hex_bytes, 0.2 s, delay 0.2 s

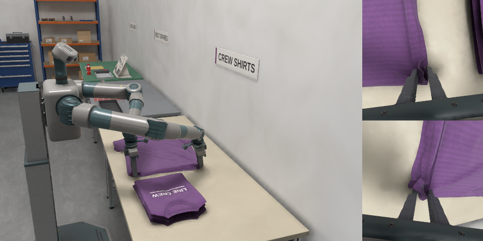R 129 921 1857, 12 91 39, -30 -34 89, 26. L -254 925 1731, 7 100 2, 32 0 -95, 25. Base. Camera 1750, 0 33 94, 100 -1 0

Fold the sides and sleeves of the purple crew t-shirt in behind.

7F27A57D4800800800CC18008647F0800800800CD7800800800
